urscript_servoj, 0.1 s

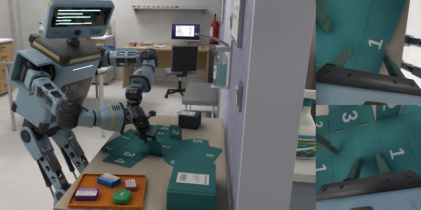R joints 89 24 -78 75 92 -57 -47, 565 -18 18, 2 59 -81, 100 -2 1, 42. L joints 120 22 -121 110 83 -46 2, 423 29 23, 4 -26 -96, -100 -6 -3, 92. Torso joints 424. Base. Camera 1273 -1457 672, -41 87 -28, 91 43 1
servoj([1.5512, 0.4111, -1.3666, 1.3129, 1.6108, -1.0014, -0.8264]) # right
rq_move(157) # right
servoj([2.0972, 0.3762, -2.1052, 1.9128, 1.4408, -0.8059, 0.0435]) # left
rq_move(41) # left
set_torso([0.424])
set_base([0.000, 0.000, 0.0000])

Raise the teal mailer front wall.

servoj([1.5355, 0.3984, -1.3866, 1.2977, 1.5925, -0.9950, -0.8291]) # right
rq_move(154) # right
servoj([2.1014, 0.4244, -2.0765, 1.9008, 1.4718, -0.7621, -0.0635]) # left
rq_move(45) # left
set_torso([0.423])
